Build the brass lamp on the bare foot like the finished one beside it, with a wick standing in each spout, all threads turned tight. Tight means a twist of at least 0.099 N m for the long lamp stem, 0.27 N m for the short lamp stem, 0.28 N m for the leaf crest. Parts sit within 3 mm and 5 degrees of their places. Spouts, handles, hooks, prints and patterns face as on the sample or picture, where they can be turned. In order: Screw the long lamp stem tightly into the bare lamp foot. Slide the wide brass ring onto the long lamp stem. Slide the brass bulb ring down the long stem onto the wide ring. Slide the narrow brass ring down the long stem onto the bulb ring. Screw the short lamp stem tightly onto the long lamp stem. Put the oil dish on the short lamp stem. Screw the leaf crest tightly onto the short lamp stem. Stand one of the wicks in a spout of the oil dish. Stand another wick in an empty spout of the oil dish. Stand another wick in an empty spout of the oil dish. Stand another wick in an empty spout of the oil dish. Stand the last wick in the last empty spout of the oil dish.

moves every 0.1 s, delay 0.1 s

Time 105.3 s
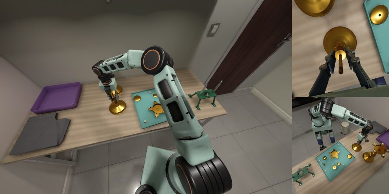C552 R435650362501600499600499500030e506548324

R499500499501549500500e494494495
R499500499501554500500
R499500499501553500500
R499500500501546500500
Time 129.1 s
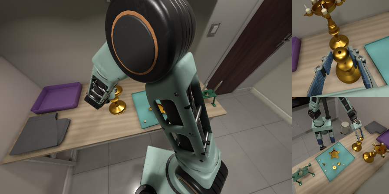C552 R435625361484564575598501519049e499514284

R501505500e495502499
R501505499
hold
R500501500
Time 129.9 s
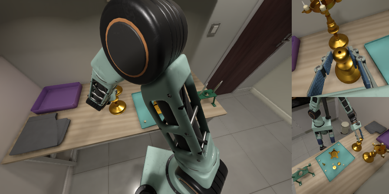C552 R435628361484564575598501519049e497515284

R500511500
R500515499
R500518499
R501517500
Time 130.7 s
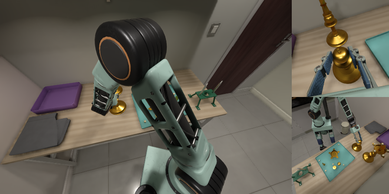C552 R435639361484564575598501519049e491521289

hold
hold
R500500500500500499513
hold
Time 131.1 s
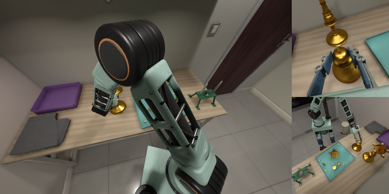C552 R435640361485564575598501519050e491522289

hold
hold
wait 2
R500496500
R500490500
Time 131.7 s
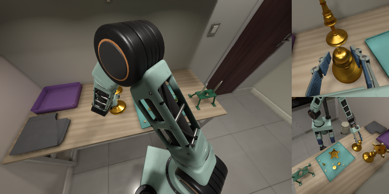C552 R435640361485564575598500519062e491521289

R501481500
R503472502
R513468505500502500500
R525469510500504500500
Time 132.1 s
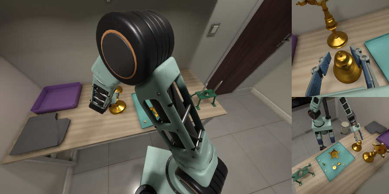C552 R436630361485564575598501519062e497515285

R537481515500505500500
R545493518500506500500
R547503518500507500500
R548509518501507500493
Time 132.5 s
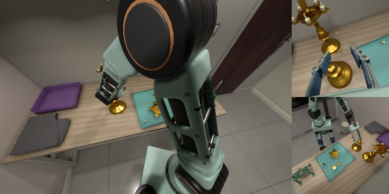C552 R453623368491564576599501511062e506511283

R548514518501507500500
R546517518500508500500
R546519517500508500500
R544522517500507499500
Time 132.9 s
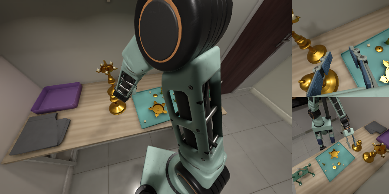C552 R473629376499563577600501500055e509512289

R543524516500507499500
R541526516501508500500
R541528515501508500500
R540529515500507500500
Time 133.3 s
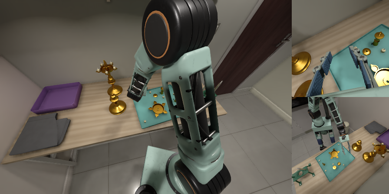C552 R492640383508563577599501489055e510518300

R540531515500507500500
R538531514501507500500
R535531513501507500500
R531528512500507500500
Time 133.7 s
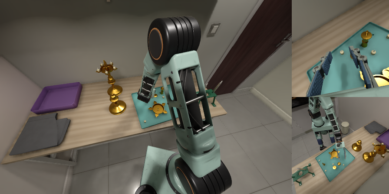C552 R509654390516562577598501479055e513529312

R524525509500507500500e498521518
R516521505500506500500
R507515502
R504510501500502499500
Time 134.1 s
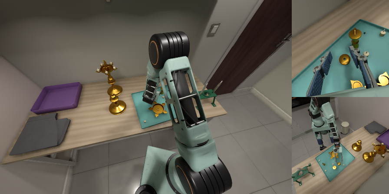C552 R518664393523562575595501470055e512536319

R501505500
hold
hold
hold
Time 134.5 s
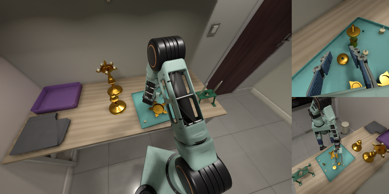C552 R518666393524562575595500469055e511538320

R500504500
R500509500
R500514500500500501500
R499515500
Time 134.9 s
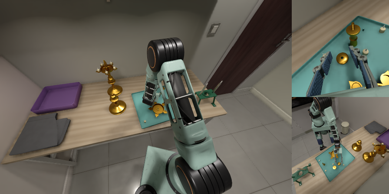C552 R518669393524562575595501469055e511541321

R500512500
R499508500
hold
hold
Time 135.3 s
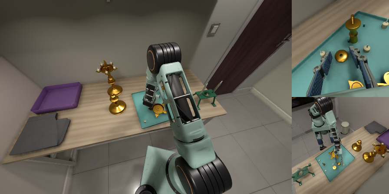C552 R518673393524562575595501469055e511544323

R500500499500500500460
R500500499500500500460
R500500500500500500460
R500500500500500500460
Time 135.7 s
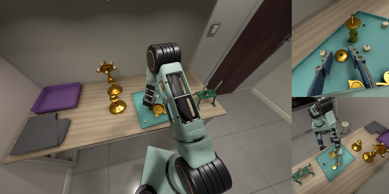C552 R518673393524562575595501469041e511544323

R500500500500500500490
R500500500500500500490
R500500500500500500490
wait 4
R500496500
R500490500
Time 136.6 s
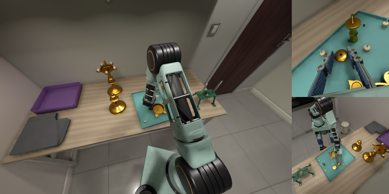C552 R518673393524562575595501469040e511543323

R496481499
R490473496
R478470491500498500500
R468469488500497500500
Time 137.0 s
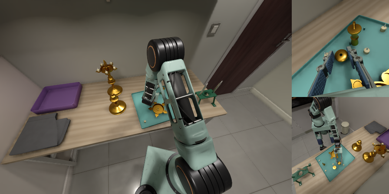C552 R515664392523562575595501469040e510534316

R460471485500496499500
R457473484500495499500
R456475483501495500500
R455476483500495500500
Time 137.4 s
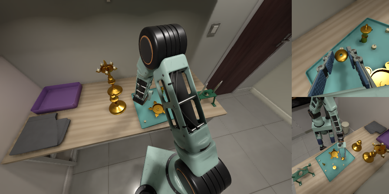C552 R498651385518562576597501476040e505525305

R455477483500495500500
R454477483500495500500
R454477483500495500500
R455478483500495501500
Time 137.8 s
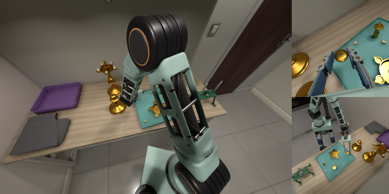C552 R478641377513562577599500483040e501520296

R455478483500495501500
R454476483501495500500
R454477483500495500500
R454477483500495500500
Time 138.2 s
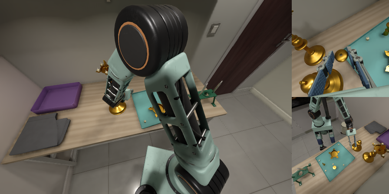C552 R458632369507563578600501490040e498517288

R458479484500495500500
R462484486501495500500
R468490488501495501500
R475497491500496501500
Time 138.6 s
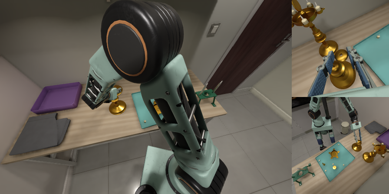C552 R440624362501562578600501497040e496516285

R486503495500497500500
R494507498500498500500
hold
hold
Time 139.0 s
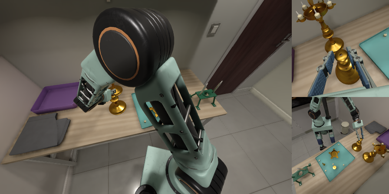C552 R435625360498563578600501501040e494518285

R501500500
hold
R500500500
hold
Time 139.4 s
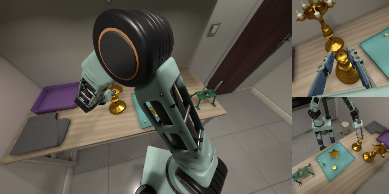C552 R435625360498563578600501501040e494518285

R500501500
R499504500
R499505500500499500500
R500505500
R501505500
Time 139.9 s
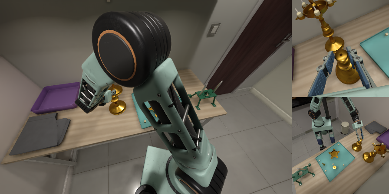C552 R435627360497563578600501502040e493519286

R500506500
R500506499
R500505499
R500505500
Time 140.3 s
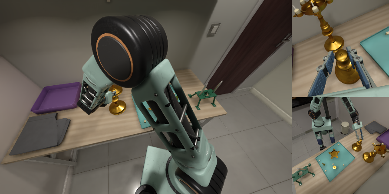C552 R435630360497563578600501502040e492520287

R500506500
R500506500
R500505500
R500504500
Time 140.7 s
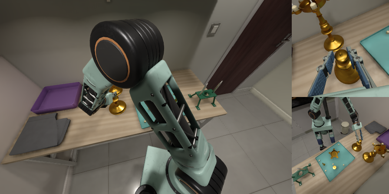C552 R435632360498563578600501502040e490521288

R500502500
hold
hold
R500501500499500500514
hold
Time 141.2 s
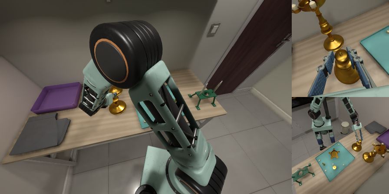C552 R435633360497563578600501502040e490521288

R500500500500500500500
hold
hold
hold
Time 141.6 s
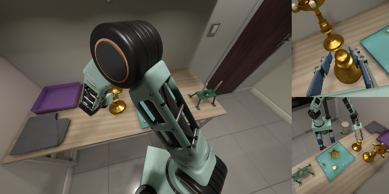C552 R435633360497563578600501502054e490521288

R500495500
R501490501
R506484503
R514481506498501500500
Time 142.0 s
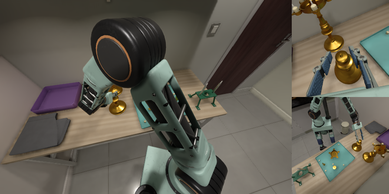C552 R436629361497563578600501502054e493519287

R529486512495501500500
R541495517492502500500
R547503520489502500500
R548506520488502499500
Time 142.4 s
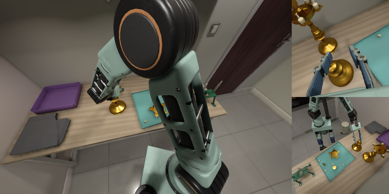C552 R451626367499571570600501500054e504513286

R550509521488503499500
R548510520488503500500
R547510520488502500500
R548510520488502500500
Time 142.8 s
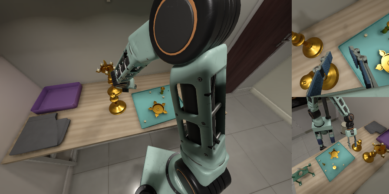C552 R472630376502583556600501496054e516512291

R549511521488503500500
R549511520488502500500
R548510520489502501500
R548510520489502501500
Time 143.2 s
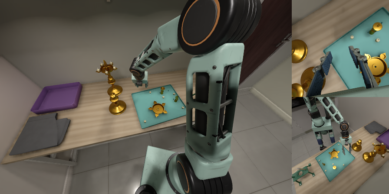C552 R493634385503591541600500492054e530515301

R548510521488502500500
R548511520488502500500
R549511520488502501500
R549511520489502501500
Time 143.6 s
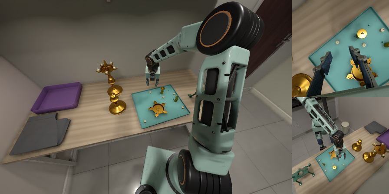C552 R514639394503597523599500489054e545524311

R546511519489503501500
R540512517489503501500
R531514514490502501500
R522515510491502501500
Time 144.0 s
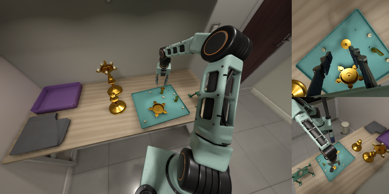C552 R531644402501600507599500486054e554537321

R512512505494501500500
R505509501497501500500
hold
R500502500
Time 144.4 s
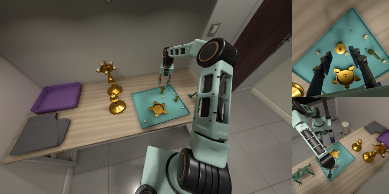C552 R534648403500600500599500484054e555543325

hold
hold
R499508499499499500500
R499517499
R499525499
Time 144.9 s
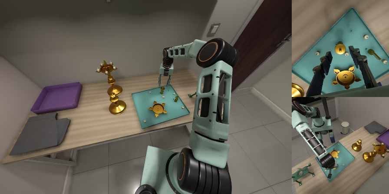C552 R534650403500600499599500485054e555545326

R499528499
R500522500
R500514500
R500506500
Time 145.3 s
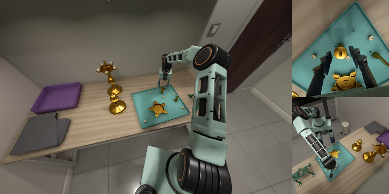C552 R534661402501600499599499485054e555550328

hold
hold
R500500500500500501460
R500500500500500501460
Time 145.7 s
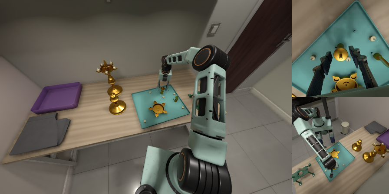C552 R534661402500600499599500485054e555550329

R500500500500500500460
R500500500500500500460
R500500500500500500490
R500500500500500500490
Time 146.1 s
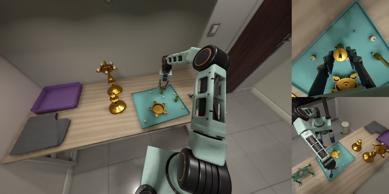C552 R534661402500600499599500485038e556550328

R500500500500500500490
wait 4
R499495500
R499489500
R495479499
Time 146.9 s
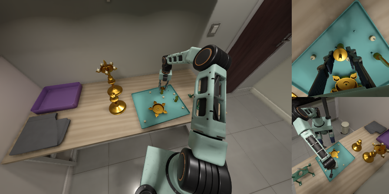C552 R534660402500600499599500485037e555549328

R489472496500498500500
R475468490500495500500
R464468486500493499500
R456471483500492499500
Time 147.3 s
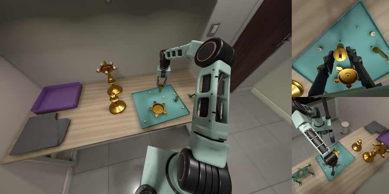C552 R524647398500600500600500491037e551540324

R454476482500492500500
R453478481500491501500
R452478481500490501500
R452478480499491500500
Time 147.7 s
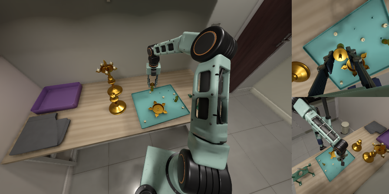C552 R503637390500600500600500505037e544533320

R452479481499491500500
R450479481500491500500
R451479481500491500500
R452479481500491500500
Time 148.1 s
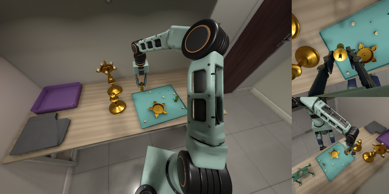C552 R482629381501600500598499518037e534529317

R452479481500491501500
R453480481500491501500
R451479481500490500500
R452479481500491500500
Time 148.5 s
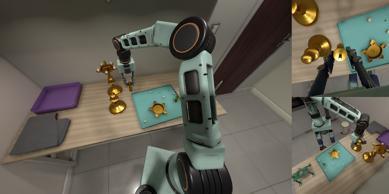C552 R462620373501600500595499532037e524529315

R451479481499491501500
R455481482500491501500
R459485484500491500500
R466491487500492500500
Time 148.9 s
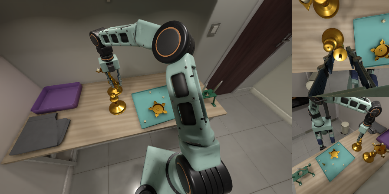C552 R442612365501600499589500545037e512531314

R473498490500493501500
R484503494500495501500
R495506498500497500500
R500504500
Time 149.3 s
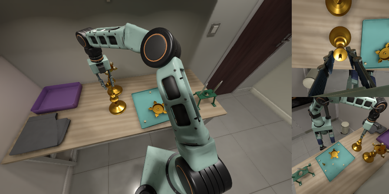C552 R434613362501600499586500552037e507534315

R500501500
hold
hold
hold
R501501499500499501500
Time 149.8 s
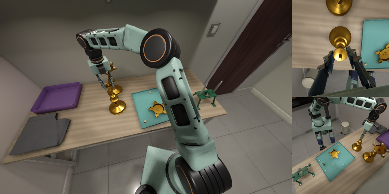C552 R434614362501600499585500552037e507534315

R501503499
R501504500
R500505500
R501505500
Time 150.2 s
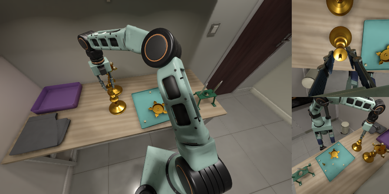C552 R435616362500600499585501553037e508534315

R501505500
R500505500
R500505500
R500504499
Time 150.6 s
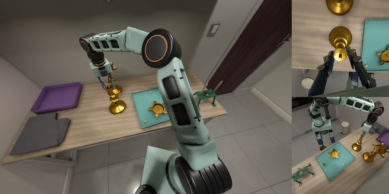C552 R435618362499600499585501553038e508534316

hold
R500499500
hold
hold
hold
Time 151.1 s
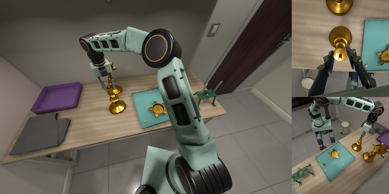C552 R435617362500600499585501553037e508534316

hold
hold
R500500499500514500500
R500500499500529499500
R500500499500542499500
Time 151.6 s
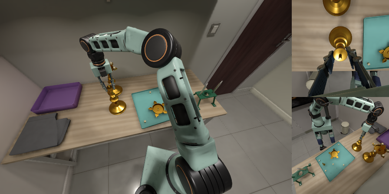C552 R435618362499600499594501534037e508534315

R500501499500550499500
R500501499500555499500
R500501499500556499500
R501501499499556498500
